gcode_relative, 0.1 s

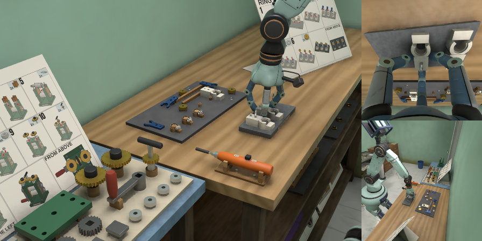R 397 48 33, 9 -3 -100, 58 82 3, 32, tips 0 -25 147, 21 11 146, -20 12 146. Base. Camera -14 1125 584, 48 -75 -46, -85 -53 -2

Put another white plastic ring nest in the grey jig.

G91 G1 X0.0 Y0.0 Z0.0 A0.0 B0.0 C0.0 S37.8
M100 (middle) -1.3 0.6 0.1
